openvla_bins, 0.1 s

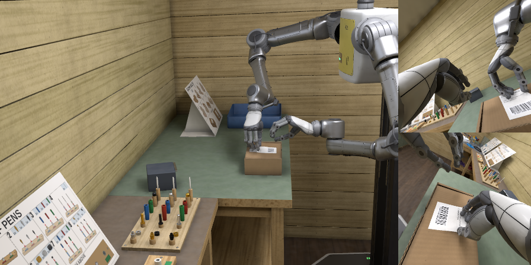R 254 56 2058, 17 95 28, -46 32 -83, 25, tips 15 30 134, 26 76 136, 6 66 133, -11 65 131. L 308 14 1918, -77 57 29, 63 73 24, 12, tips 16 -37 134, 25 -65 135, 6 -65 135, -11 -65 131. Base. Camera 720, -5 -96 -27

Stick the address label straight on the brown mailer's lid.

132 124 127 128 128 128 25 128 130 127 127 127 128 128 128 128 128 128 128 128 128 128 128 128 128 29 128 128 128 128 128 128 128 128 128 128 128 128 128 128 128
